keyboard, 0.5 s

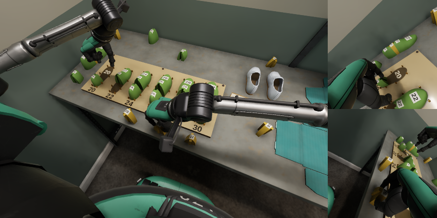R -34 440 208, 0 100 0, -84 0 54, 17, tips 15 25 124, 16 69 125, 6 44 72, -10 40 64, -21 39 58. L -245 374 455, -1 100 -1, 93 1 -36, 28, tips 15 -17 124, 16 -76 126, 7 -44 72, -10 -41 63, -21 -39 58. Base. Head 20 51. Camera 467, -4 85 53, 100 4 0

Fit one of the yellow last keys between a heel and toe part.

R> r1 x16 thumb -1 2 0 index -1 -2 1 middle 0 0 -5 ring 0 0 -5 little 0 1 -3 L> a105 w6 k6 q2 j2 ring 0 1 3
